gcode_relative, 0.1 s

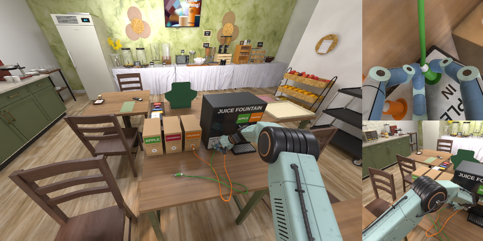R 660 -63 853, 39 42 -82, 73 40 55, 8, tips 0 -10 143, 16 10 147, -7 -3 142. Base. Camera 64 207 1496, 83 -3 -56, -4 -100 0

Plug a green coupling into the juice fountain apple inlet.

G91 G1 X0.0 Y0.0 Z0.0 A0.0 B0.0 C0.0 S23.4
M100 (thumb) 0.0 -3.7 3.0
M100 (index) 3.9 2.2 6.0
M100 (middle) -4.0 2.1 4.7
